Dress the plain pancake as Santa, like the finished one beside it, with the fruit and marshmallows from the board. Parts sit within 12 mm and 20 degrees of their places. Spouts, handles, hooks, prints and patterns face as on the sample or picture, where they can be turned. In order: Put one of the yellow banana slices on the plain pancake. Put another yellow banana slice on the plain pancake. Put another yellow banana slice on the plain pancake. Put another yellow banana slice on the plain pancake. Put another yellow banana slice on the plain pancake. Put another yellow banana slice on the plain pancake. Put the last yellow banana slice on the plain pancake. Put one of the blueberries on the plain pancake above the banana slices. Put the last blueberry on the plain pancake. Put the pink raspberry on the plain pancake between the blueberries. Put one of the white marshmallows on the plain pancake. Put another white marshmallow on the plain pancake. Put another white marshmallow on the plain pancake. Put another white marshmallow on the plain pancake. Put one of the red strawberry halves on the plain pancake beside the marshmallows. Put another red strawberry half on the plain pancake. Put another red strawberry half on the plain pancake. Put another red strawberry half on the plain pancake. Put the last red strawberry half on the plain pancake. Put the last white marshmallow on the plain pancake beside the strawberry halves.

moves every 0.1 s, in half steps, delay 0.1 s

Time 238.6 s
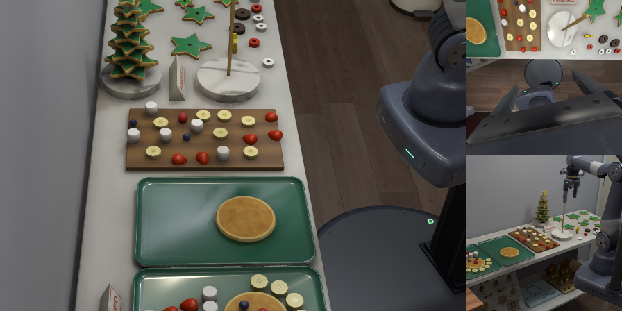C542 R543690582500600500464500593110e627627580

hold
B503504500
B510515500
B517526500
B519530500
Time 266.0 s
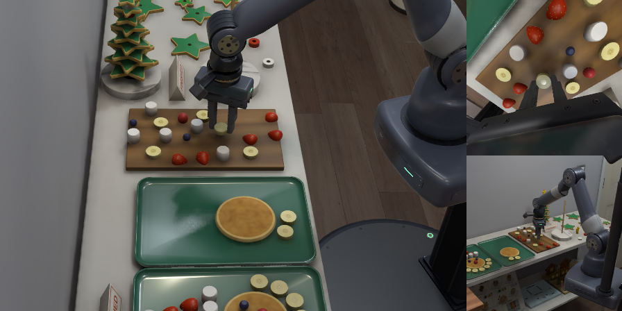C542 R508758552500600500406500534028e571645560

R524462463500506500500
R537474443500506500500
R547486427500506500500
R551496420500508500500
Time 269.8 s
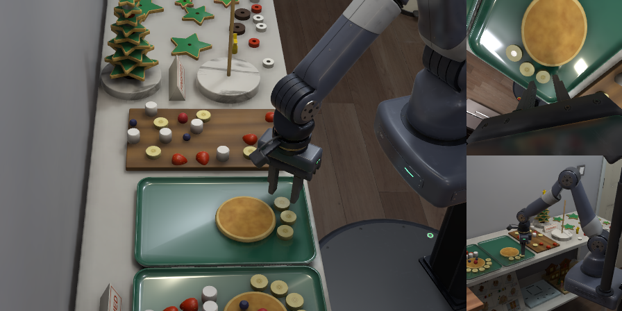C542 R536758506500600500413500549035e586640541

R478472552
R473486567
R471494575
R470498577
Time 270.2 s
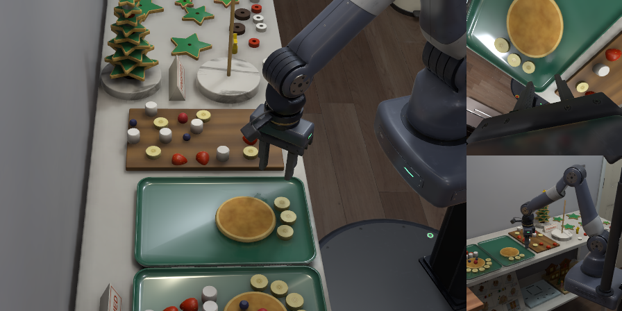C542 R531753518500600500413500549043e586638548

R470500577
R474508570
R476514560
R484516546
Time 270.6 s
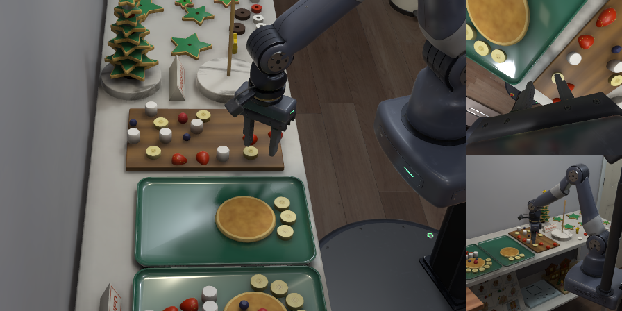C542 R525754534500600500413500549043e583639553

R491514529
R497506514
R499500504
hold
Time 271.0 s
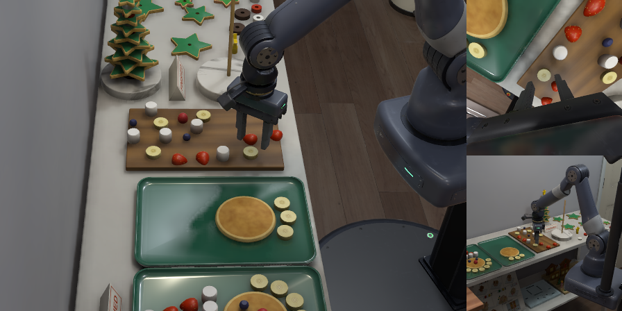C542 R523757539500600500413500549043e581639555

hold
hold
R500512500
R500526500
R501528502
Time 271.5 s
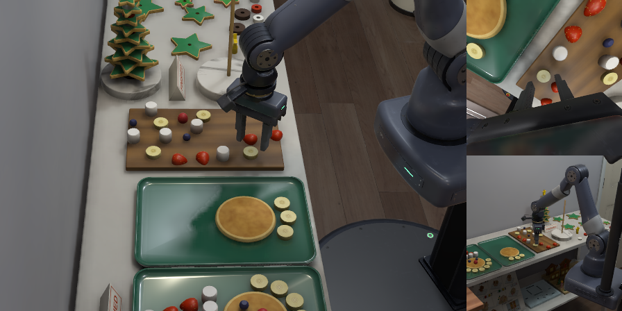C542 R523759539500600500413500549043e579641554

R501524502
R502518500
R502512500
hold
